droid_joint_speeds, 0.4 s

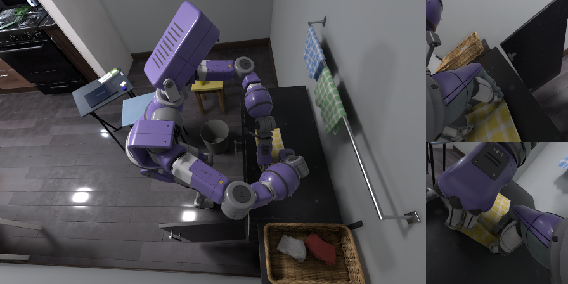R joints 108 39 -103 77 123 -50 -69, 537 -111 815, 0 0 -100, 1 100 0, 30, tips 15 24 124, 21 70 125, 4 69 125, -13 70 121. L joints 106 17 -102 92 89 -39 -19, 436 -114 818, 0 0 -100, 1 100 0, 0, tips 12 -43 125, 22 -46 124, 4 -51 126, -13 -47 122. Torso joints 405. Base. Camera 349 -537 1750, -14 52 -84, 99 3 -15

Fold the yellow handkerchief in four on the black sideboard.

[0.00, -0.01, 0.00, 0.00, -0.01, 0.01, 0.01, 0.79, 0.000, 0.012, 0.000, 0.001, -0.014, 0.001, 0.000, -0.014, 0.000, 0.000, -0.013, 0.000, 0.00, 0.00, 0.00, 0.00, 0.00, 0.00, 0.00, 1.00, 0.000, 0.000, 0.000, 0.000, 0.000, 0.000, 0.000, 0.000, 0.000, 0.000, 0.000, 0.000, 0.000, 0.000, 0.000, 0.000]
